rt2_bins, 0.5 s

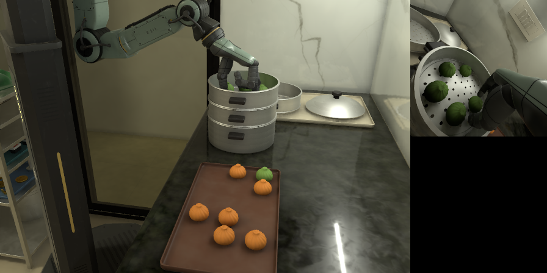R 346 -331 973, -10 -19 -98, 82 -57 3, 30, tips 19 22 149, 20 90 150, 8 52 87, -13 49 77. Base. Camera -247 -1131 1336, 46 77 -44, 86 -52 0

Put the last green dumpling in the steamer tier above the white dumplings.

0 126 120 167 128 128 132 189 128 128 128 128 128 128 128 128 129 128 128 128 128 128 128
